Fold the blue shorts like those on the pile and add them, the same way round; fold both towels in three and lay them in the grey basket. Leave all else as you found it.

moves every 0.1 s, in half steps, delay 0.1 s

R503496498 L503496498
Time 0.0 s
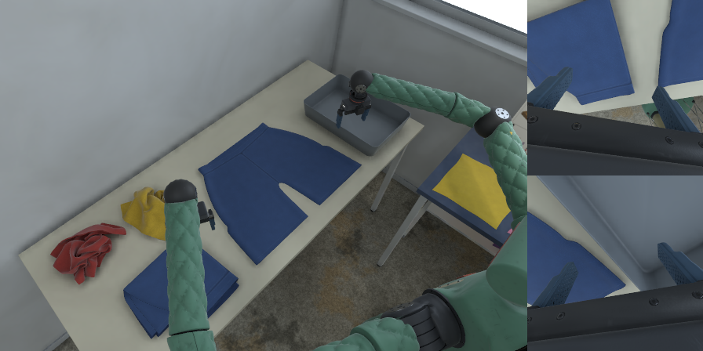C554 R594773526500600500593500536110e714736488 L448751383500600500593500536110e479716262

L503494498
R503488500e486496501 L504488495e496492511
R503480500e486488501 L504478495e496482511
R503470498e486478501 L503470498e496472511
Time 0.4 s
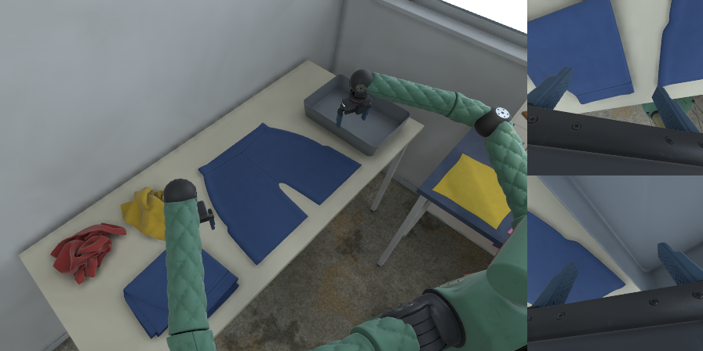C554 R594772526500600500593500536110e714735488 L448750383500600500593500536110e479716262

R503464498e486472501 L503464498e494466512
R502456499e486464501 L503456498e496460511
R502448499e484460499 L503448498e497454512
R503444498e484460499 L505444496e497454512
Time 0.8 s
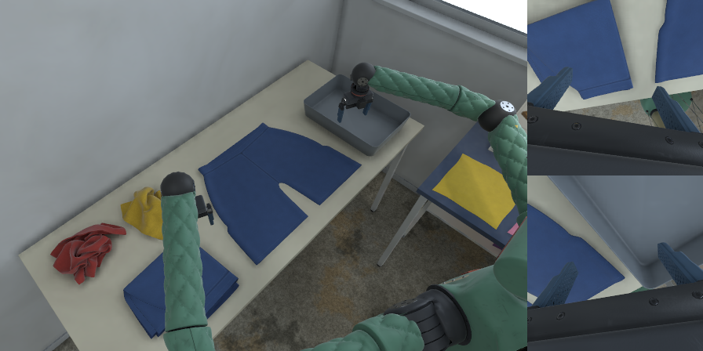C554 R594764526500600500593500536110e714728488 L448742384500600500593500536110e479708262

R503450498e486462501 L504450495e496458511
R502452499e486460501 L502452496e496456511
R503454500e484462499 L503452498e495456514
R503456500e484464499 L503454498e497458512
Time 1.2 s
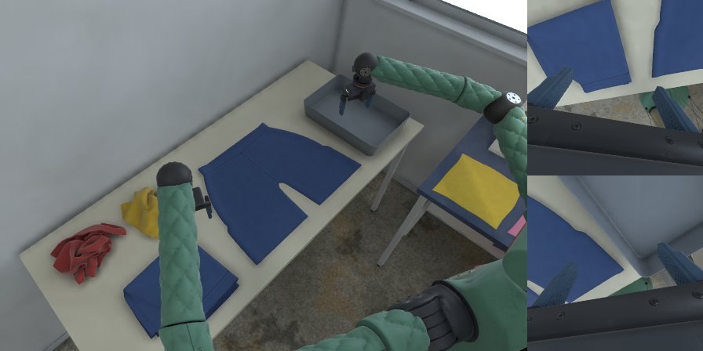C554 R594753526500600500593500536110e714718488 L448731383500600500593500536110e479699262

R503462498e486472501 L505464496e496464511
R503460498e486468501 L505460496e496462511
R502458499e486464501 L503458498e496458511
R502456499e484464499 L502456496e495456514
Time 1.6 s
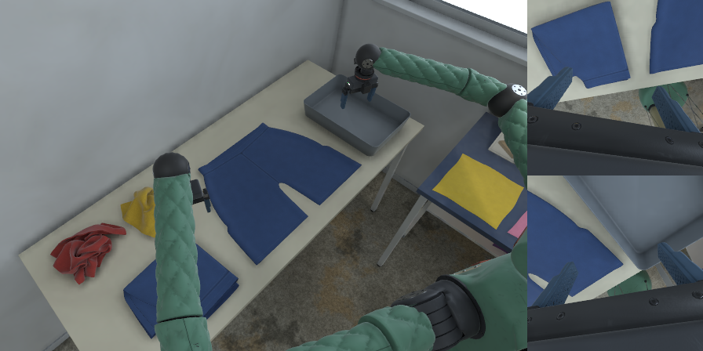C554 R594745526500600500593500536110e714709488 L448723383500600500593500536110e479690262

R502456499e484466499 L502456496e497458512
R504462499e486470501 L505460496e497464512
R504466499e486474501 L505466496e494468512
R502460499e484468502 L503460498e494460512
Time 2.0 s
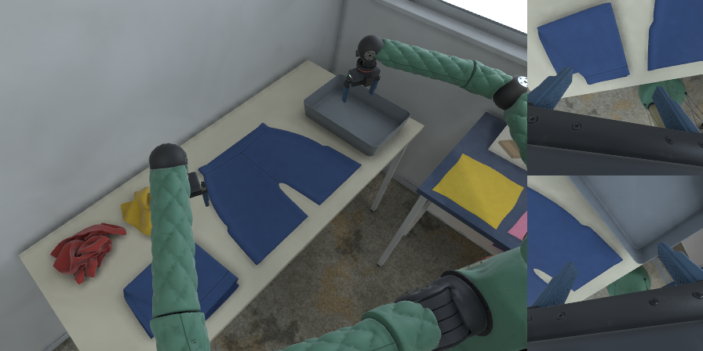C554 R594737526500600500593500536110e714701488 L448715383500600500593500536110e479682262

R502454499e483460500 L503452498e497454512
R503456498e484466499 L504456495e497458512
R503458498e486470501 L504460495e497462512
R503460498e483468500 L505458496e495460514
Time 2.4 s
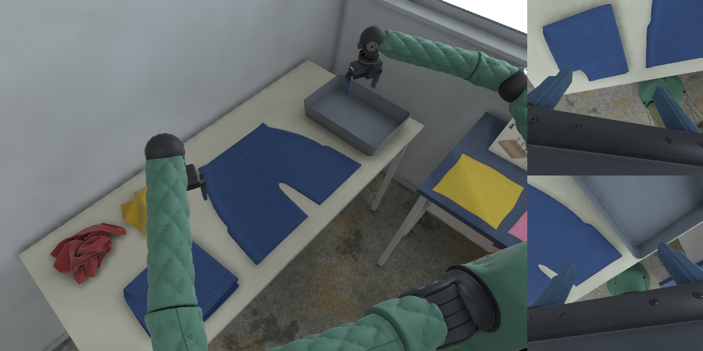C554 R594728526500600500593500536110e714692488 L448706383500600500593500536110e479673262

R503462498e483468500 L505460496e495462514
R504464499e483472500 L505464496e495464514
R503462500e483472500 L502464496e495464514
R502462499e483470500 L502462496e495462514
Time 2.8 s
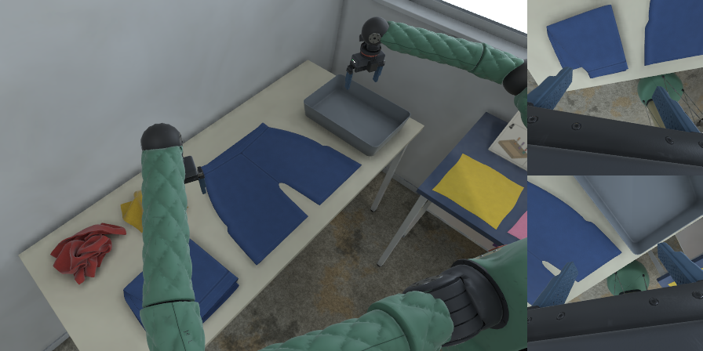C554 R594720526500600500593500536110e714685488 L448698383500600500593500536110e479665262

R503462498e483468500 L505462496e495462514
R503460498e483468500 L505460496e495460514
R504458499e483468500 L505458496e495460514
R503460498e483468500 L504458495e495460514
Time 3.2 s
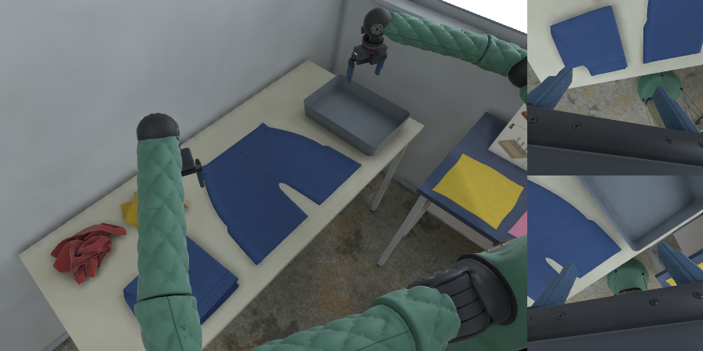C554 R594713526500600500593500536110e714677488 L448690384500600500593500536110e479658262

R503460498e483468500 L504460495e495462514
R503464498e483470500 L505464496e495462514
R502470499e483472500 L505470496e492466513
R503482498e483482500 L505480496e492478513
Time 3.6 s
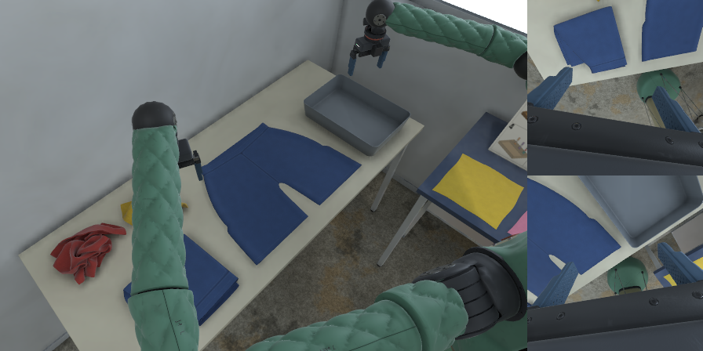C554 R594705526500600500593500536110e714669488 L448683383500600500593500536110e479650262

R503490498 L502488496e494490515
Le495498514
hold
hold
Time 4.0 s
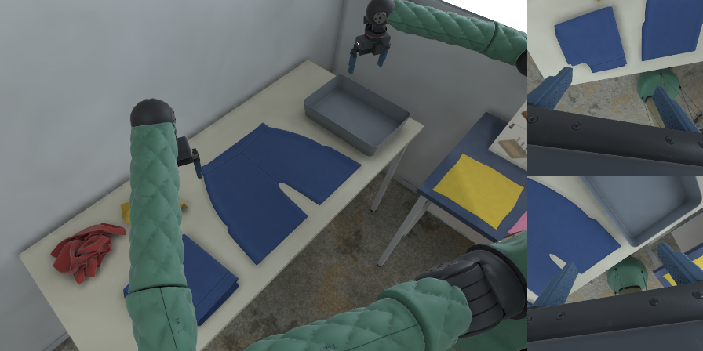C554 R594704526500600500593500536110e714666488 L447682384500600500593500536110e479647262

L506494495
hold
B501503500
B502509500
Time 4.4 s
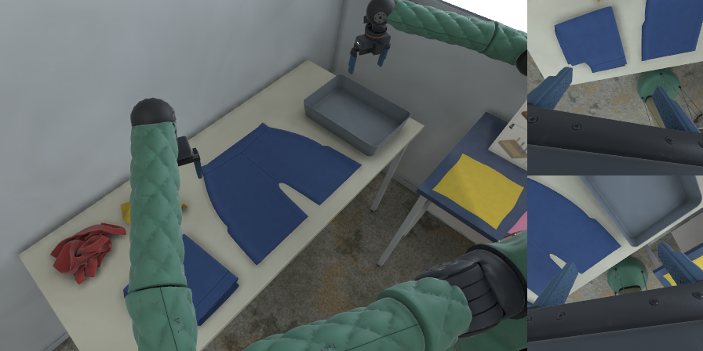C554 R594704526500600500593500536110e715666488 L448681383500600500593500536110e479647261

B504516500
B506523500
B507530501
B508535501
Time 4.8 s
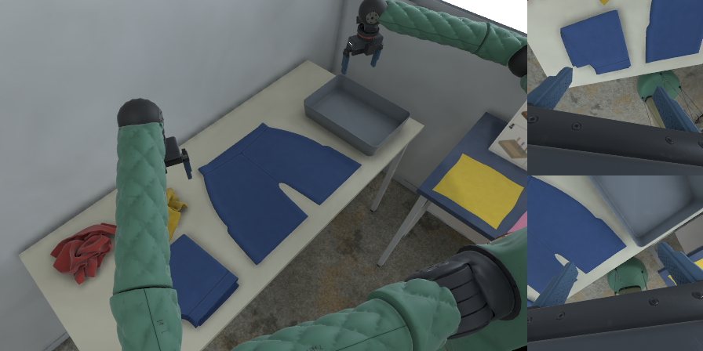C554 R585704525500600500593500536110e707666487 L439681382500600500593500536110e472647261

B510540500
B511544500
R506496501 B511545501
B512546501
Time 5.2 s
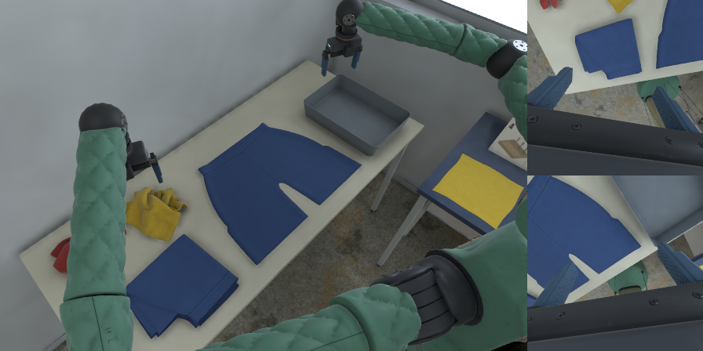C554 R567704522500600500593500536110e690666485 L421682380500600500593500536110e455647258

B511546501
B510544501
B510542501
B510538501
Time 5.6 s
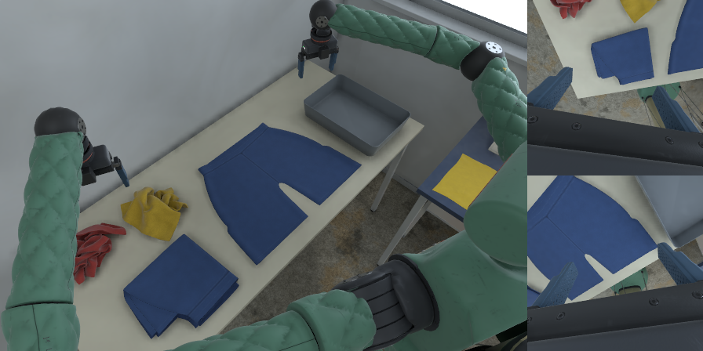C554 R546704520500600500593500536110e670666483 L401682377500600500593500536110e435647255

L508494497 B509534501
B507527501
B505521500
B503514500
